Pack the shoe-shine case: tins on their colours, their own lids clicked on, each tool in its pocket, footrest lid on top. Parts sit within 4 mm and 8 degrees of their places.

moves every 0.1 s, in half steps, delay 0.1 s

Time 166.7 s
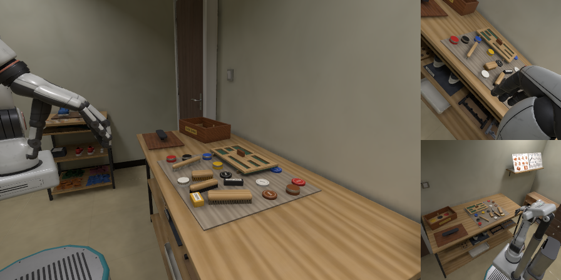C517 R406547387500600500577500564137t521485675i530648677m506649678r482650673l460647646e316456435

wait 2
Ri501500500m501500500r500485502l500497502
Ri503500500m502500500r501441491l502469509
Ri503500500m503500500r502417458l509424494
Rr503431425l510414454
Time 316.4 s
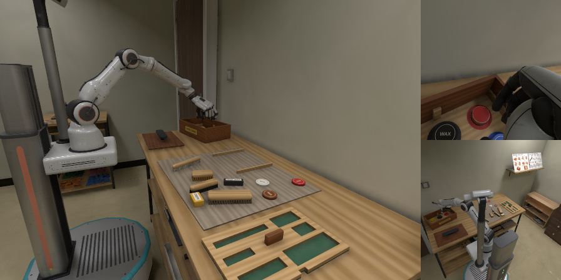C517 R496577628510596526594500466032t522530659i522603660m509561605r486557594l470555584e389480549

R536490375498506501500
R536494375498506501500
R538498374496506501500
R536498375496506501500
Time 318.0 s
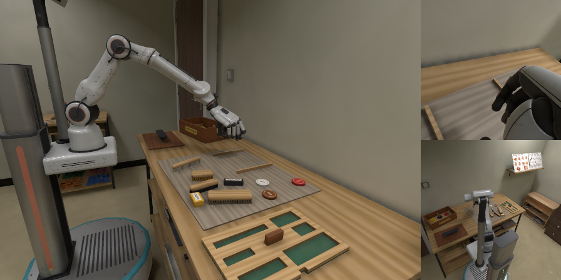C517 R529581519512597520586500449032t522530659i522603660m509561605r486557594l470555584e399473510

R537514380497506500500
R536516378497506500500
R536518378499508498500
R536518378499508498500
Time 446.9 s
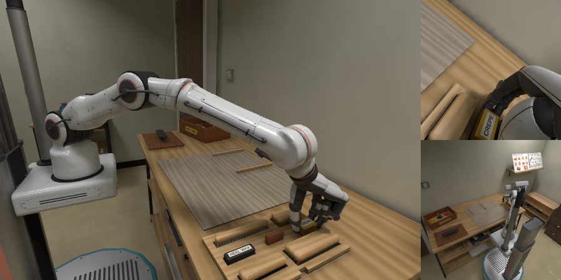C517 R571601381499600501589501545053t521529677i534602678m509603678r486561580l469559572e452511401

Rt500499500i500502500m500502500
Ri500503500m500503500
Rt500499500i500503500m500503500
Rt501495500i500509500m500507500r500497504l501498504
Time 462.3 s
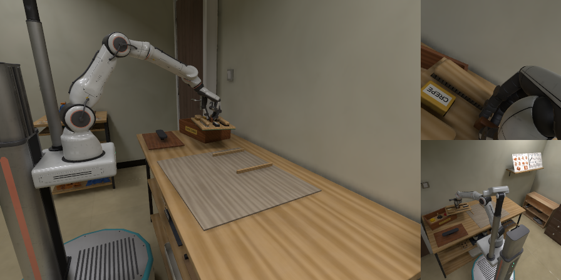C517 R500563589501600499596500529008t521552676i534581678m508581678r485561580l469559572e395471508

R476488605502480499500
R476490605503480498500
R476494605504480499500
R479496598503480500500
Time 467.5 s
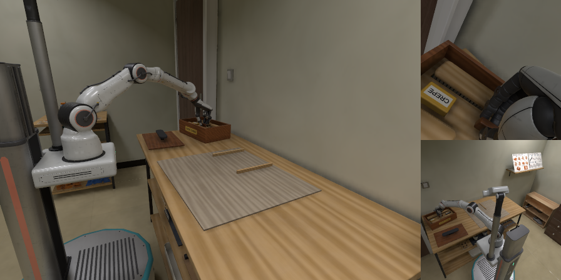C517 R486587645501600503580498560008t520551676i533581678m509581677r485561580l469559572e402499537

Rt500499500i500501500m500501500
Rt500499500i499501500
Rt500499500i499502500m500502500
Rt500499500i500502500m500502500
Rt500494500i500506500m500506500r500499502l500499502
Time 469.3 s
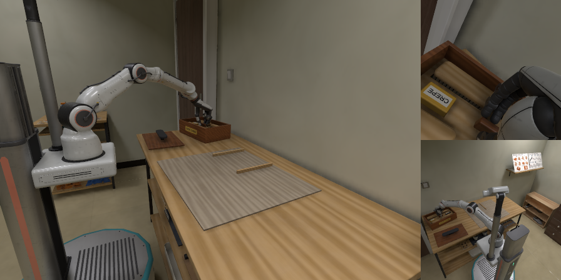C517 R486587645501600503580497560024t521544677i533589678m509589678r486557593l469555584e402499538

hold
hold
R498482497t500495500i500505500m500507500
R494466495t500489500i500511500m500515500
R482446489t500484500i500515500m500516500
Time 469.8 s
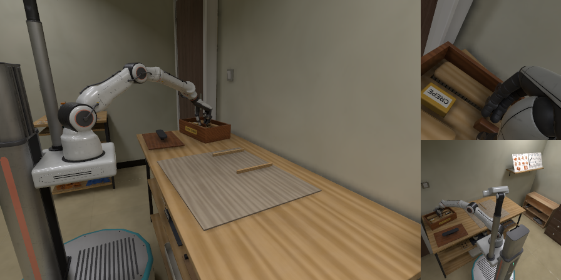C517 R485585645501600503580497560030t521541677i533592678m509593678r486557593l469555584e402499537

R466438478500504500500t500484500i500516500m500514500
R445442466500506500500
R425458456498506501500
R414474449498508501500t500498500
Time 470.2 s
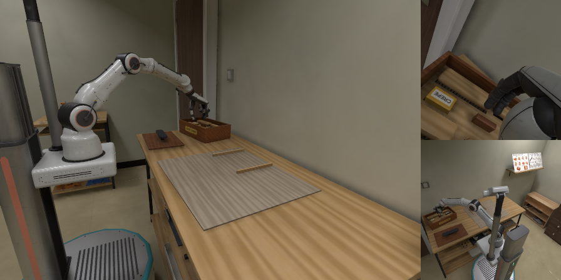C517 R476573640501600504582497557064t521524677i533610678m509610678r486557593l469555584e396488532

R410488447497510502500
R406500445497510502500
R406508445497508502500
R408516444497508502500
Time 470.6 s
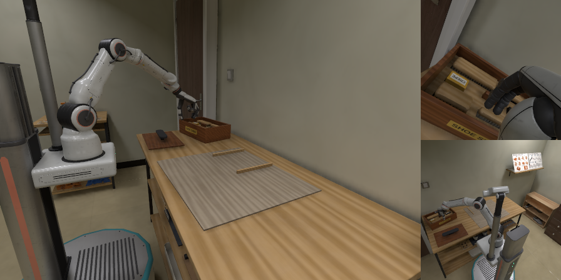C517 R457572629502600504586497551066t521523677i533610678m509610678r486557593l469555584e384474522

R408522444497510502500
R410526447497510502500
R410530447497508502500
R413534448496508501500
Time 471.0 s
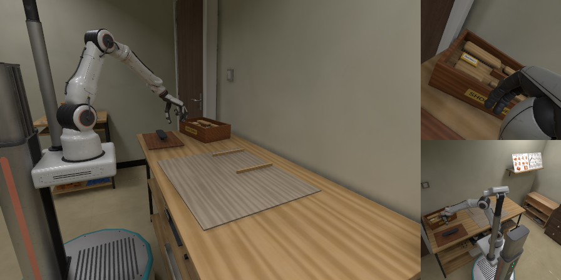C517 R437577618501600503589497545066t521523677i533610678m509610678r486557593l469555584e374466513

R416538448497508502500
R426538455497508502500
R441536464497506502500
R462530476
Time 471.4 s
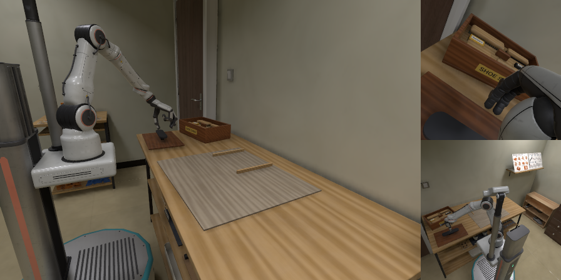C517 R420585608502600502592498540066t521523677i533610678m509610678r486557593l469555584e368462507

R482522486
R492512493
R498504497498502501500
R499498498
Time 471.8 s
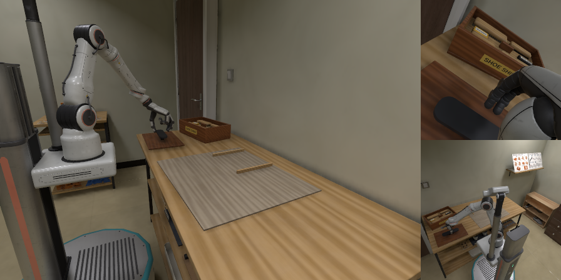C517 R416589605501600501592499539066t521523677i533610678m509610678r486557593l469555584e366462508

hold
R500500497
R500512497
R500522497501498502500
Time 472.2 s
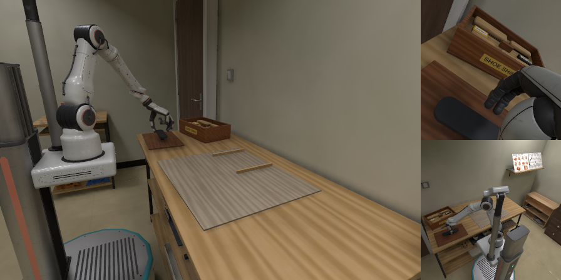C517 R416589606501600501592499539066t521523677i533610678m509610678r486557593l469555584e366462508

R500526497
R499522496
R498512497
hold
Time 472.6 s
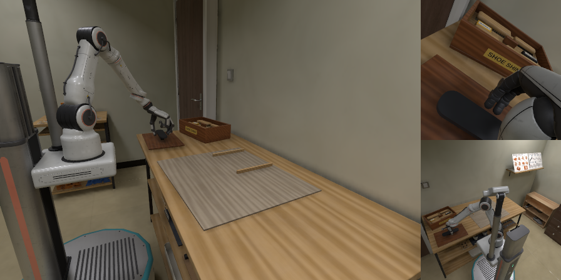C517 R416595605500600501592500539066t521523677i533610678m509610678r486557593l469555584e367464511

hold
Rt500504500i500498500m500497500
Rt500506500i500495500m500495500
hold
Rt500505500i500495500m500495500
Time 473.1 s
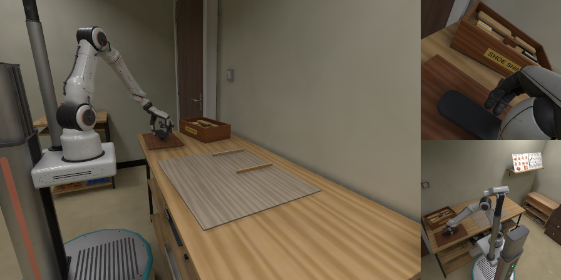C517 R416595605500600501592499539061t521526677i533608678m509607678r486557593l469555584e367464511

Rt500504500i500495500m500495500
Rt500504500i500495500m500495500
Rt500500499i500495500m500495500
Ri500495500m500495500
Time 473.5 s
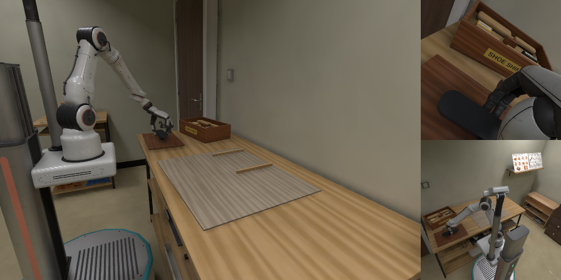C517 R416595605500600501592499539050t521531677i533602678m509601678r486557593l469555584e367464511

Rt500501500i501500500m499500500
Rt501513498i500497499m499496498r500500498l501500499
Rt502525495i499492498m499492497r500500496l501501496
Rt502531492i498486497m500487496r500500496
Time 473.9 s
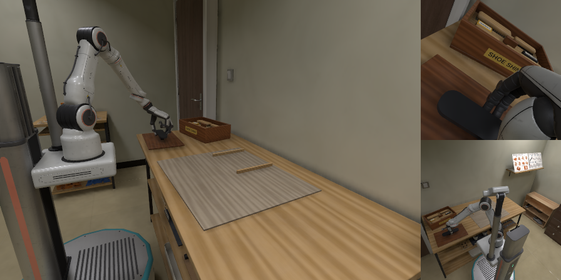C517 R416595605500600501592499539046t522532676i534599678m509599678r486557592l470555584e367464511

Rm500487496r500500496l501501496
Rt502529492i498485496m500486495r500500496l501501497
Rr500501496l501501497
Rr500501496l500501497
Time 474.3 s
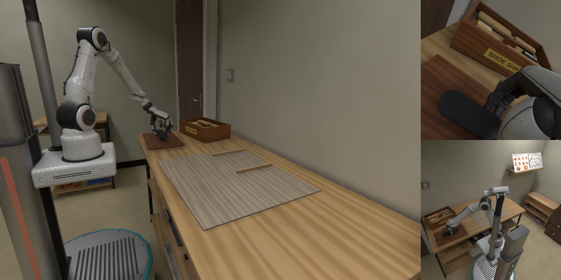C517 R416595605500600501592499540044t521533676i533599678m509599677r486557587l470557578e367464511

Ri499486497r500501496l500501497
R500496500
R500488500r499501496l500501497
R500476500
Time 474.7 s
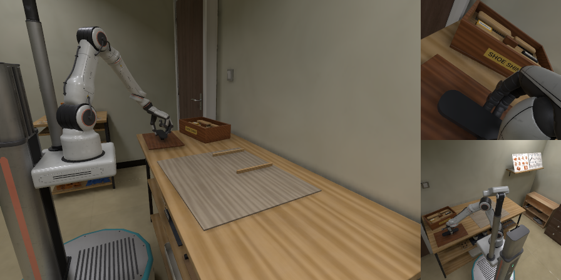C517 R416595605500600501592500539044t521533676i534599678m509599677r486558583l470558575e367464511

R503452500
R506430501r500502499l500501499
R515410504
R526402511500498500500
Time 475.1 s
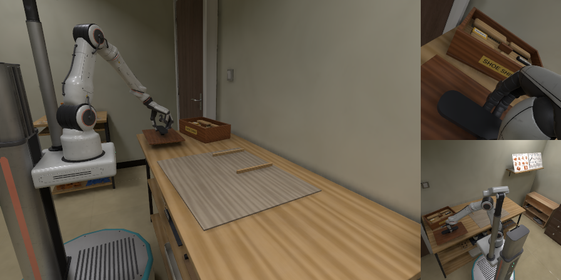C517 R417585606500600501592499539044t521533676i534599678m509599677r486560580l469559573e366462507

R540406517500496500500
R553416520500496500500
R566426525500494500500
R576434531500492500500
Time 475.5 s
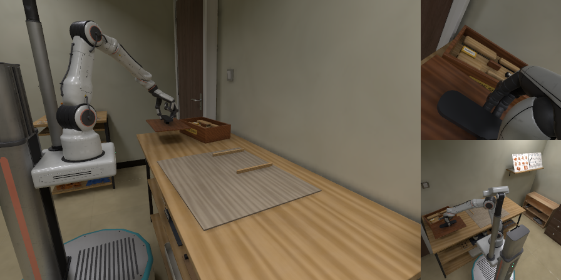C517 R427566610500600501591500542044t521533676i534599678m509599677r486560580l469560573e367460501

R585446534500492500500
R589454536502494499500
R592464536503494498500
R593470538503492498500
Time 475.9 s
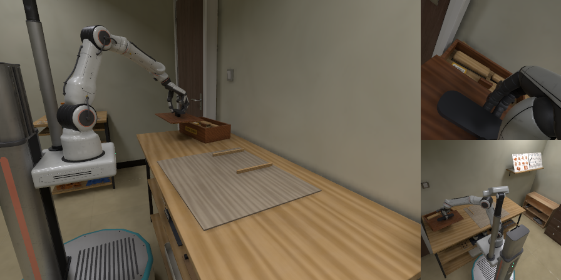C517 R446557618499600500588501547044t521533676i534599678m509599677r486560580l469560573e374463508

R596480538503492498500
R596486538502492496500
R598494537502492496500
R595498536503492498500
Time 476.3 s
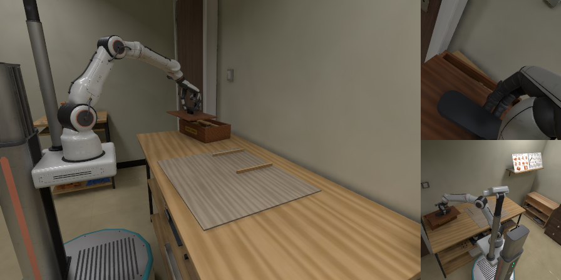C517 R467554627499600500585501553044t521533676i534599678m509599677r486560580l469560573e385471518

R588506534503492498500
R578510531503494498500
R565516526503496498500
R550518520503496498500
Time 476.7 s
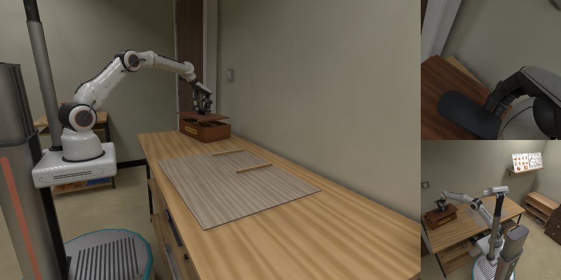C517 R486557634499600500582501557044t521533676i534599678m509599677r486560580l469560573e398485528

R533522510
R516520505
R504516502503500498500
R500506500
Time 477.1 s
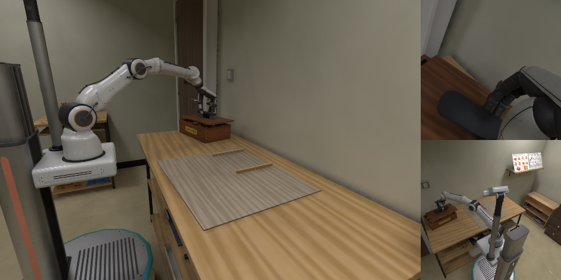C517 R492564637499600500581501559044t521533676i534599678m509599677r486560580l469560573e404494532

R499500498
hold
hold
hold
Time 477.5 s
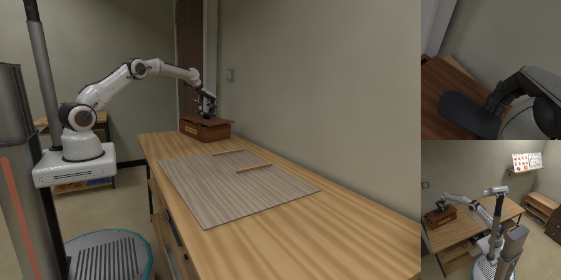C517 R493565637500600501581500559044t521533676i534599678m509599677r486560580l469560573e404494532

hold
hold
R484496509498502501500
R471500522497502502500
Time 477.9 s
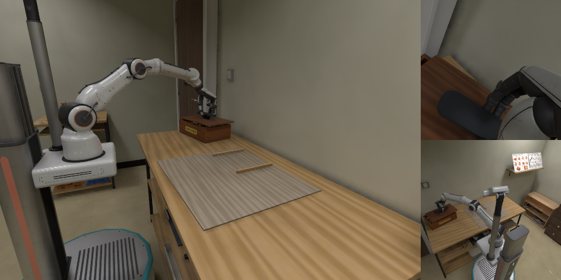C517 R492565637500600501581500559044t521533676i534599678m509599677r486560580l469560573e404494532

R471508524497502502500
R485510516
R492504509
R492498506
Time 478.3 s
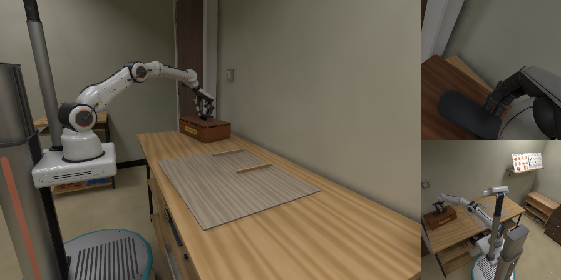C517 R488569642498600499582502557044t521533676i534599678m509599677r486560580l469560573e403498536

R492496503
R494496502501500502500
R500494500
R504494499503500500500
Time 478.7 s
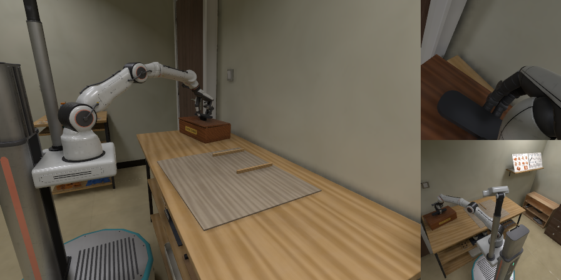C517 R487569644498600499582502557044t521533676i534599678m509599677r486560580l469560573e403499537

R506494501t504529492i498485496r499501499
R506494501502500499500
R503496498502500496500
R498498494
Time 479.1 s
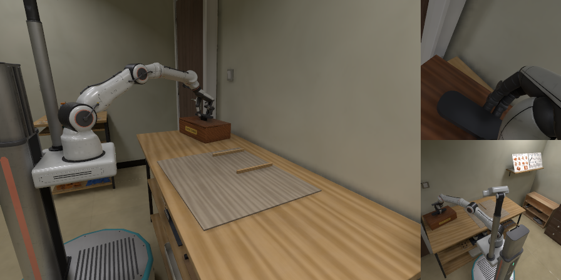C517 R488570644498600501582501558044t521533676i534598678m509598677r485561579l469560572e403500537

R497496492503500498500
R495494494502500499500
hold
R498494497
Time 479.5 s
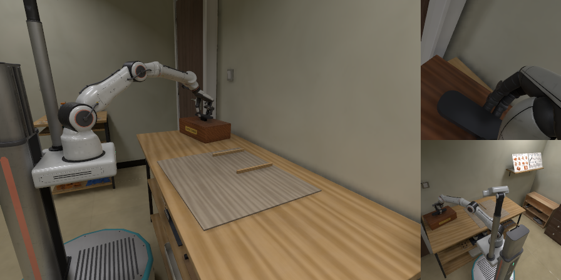C517 R487570644500600502582499558044t521533676i534598678m509599677r485561579l469560572e402497536

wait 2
R499500496t501515497i499493498m500493498
Rt499500500i500499500m500499500
Rt500499500i500501500m500501500
Rt500498500i500501500m500501500
Rt500499500i500502500m500502500
Rt500498500i500503500m500503500
R499498498t500492500i500508500m500508500r500498505l501497503
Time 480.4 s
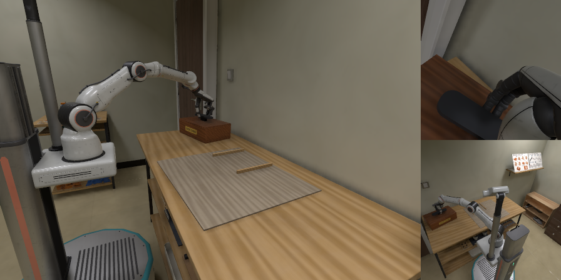C517 R487570644500600502582499558050t521530677i534601678m509601678r485561579l469560572e402497536

Rt500493500l500498504
Rt500496500r500497509l501497508
Rl501499505
Rr500500505
